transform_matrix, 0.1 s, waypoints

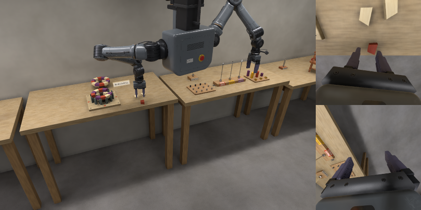R -111 -577 1108, 0 0 -100, -94 34 0, 94. L 273 231 933, 0 1 -100, -36 -93 -1, 46. Base. Camera -1149 907 1782, 74 -44 -51, -52 -86 -2
right matrix: -0.336 -0.942 0.001 -0.111 -0.942 0.336 -0.004 -0.577 0.003 -0.002 -1.000 1.108; gripper: 0.094
left matrix: 0.933 -0.361 0.003 0.273 -0.361 -0.933 0.005 0.231 0.001 -0.006 -1.000 0.933; gripper: 0.046
base: 0.000 0.000 0.000

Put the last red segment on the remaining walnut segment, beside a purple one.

right matrix: -0.325 -0.946 0.002 -0.111 -0.946 0.325 -0.001 -0.577 0.000 -0.003 -1.000 1.107
left matrix: 0.926 -0.377 -0.001 0.266 -0.377 -0.926 -0.002 0.219 0.000 0.003 -1.000 0.909
